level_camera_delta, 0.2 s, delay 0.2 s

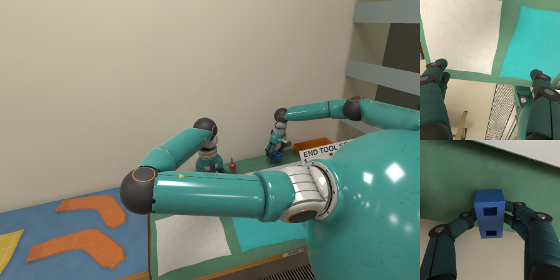R 267 688 1106, -9 98 16, -87 0 -50, 30, tips 0 -23 145, 12 24 146, -12 24 146. L -47 543 673, 0 100 0, 95 0 31, 126, tips 0 75 145, 12 -74 147, -12 -74 147. Base. Camera 1535, -5 46 89, 99 10 0

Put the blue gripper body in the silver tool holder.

R489467484500485500485t500525489i500479492m500479492 L500500500
